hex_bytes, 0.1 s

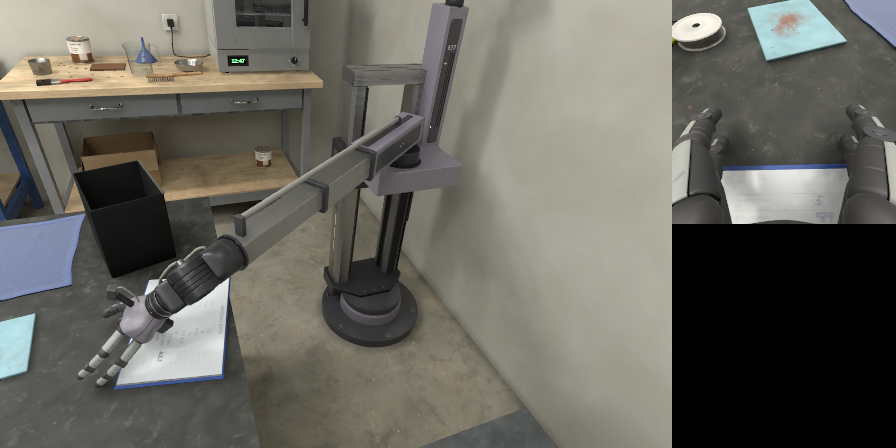R -419 681 524, -76 64 -13, -16 1 99, 126, tips 18 -74 147, 18 74 147, -18 74 147, -18 -74 147. Camera 1489, 4 56 83, 100 -7 0

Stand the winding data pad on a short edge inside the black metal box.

7F680180C7FF7E3800000800800800800800800800800800800800800
